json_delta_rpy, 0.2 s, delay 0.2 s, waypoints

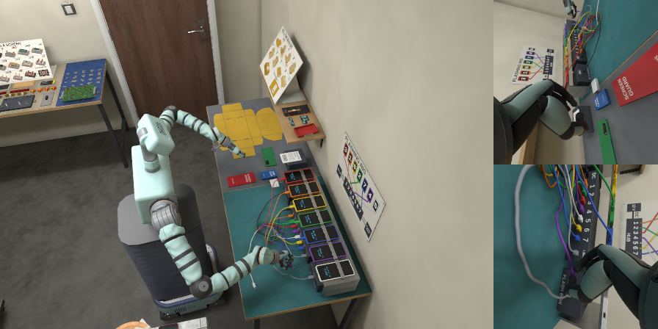R 536 -425 71, 39 -48 -79, 78 63 1, 3, tips 15 29 91, 15 49 92, 5 38 53. L 485 259 145, 58 12 -81, -43 89 -17, 7, tips 15 -25 90, 15 -54 91, 6 -37 62. Base. Camera 196 -1119 1635, 15 65 -75, 97 -26 -3

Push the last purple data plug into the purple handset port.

{"right": {"position": {"x": 7.9, "y": 1.2, "z": 23.2}, "rotation": {"roll": 0.1, "pitch": 0.5, "yaw": 16.5}, "grip": 0.00, "thumb": {"thumb_x": 3.0, "thumb_y": 17.9, "thumb_z": -11.0}, "index": {"index_x": 3.9, "index_y": -16.0, "index_z": -11.0}, "middle": {"middle_x": 0.0, "middle_y": -0.7, "middle_z": 0.7}}, "left": {"position": {"x": 0.5, "y": 0.1, "z": -0.3}, "grip": 0.10, "thumb": {"thumb_x": 0.7, "thumb_y": 0.4, "thumb_z": -0.3}, "index": {"index_x": 0.1, "index_y": -0.5, "index_z": -0.1}, "middle": {"middle_x": 0.0, "middle_y": -0.1, "middle_z": 0.2}}}
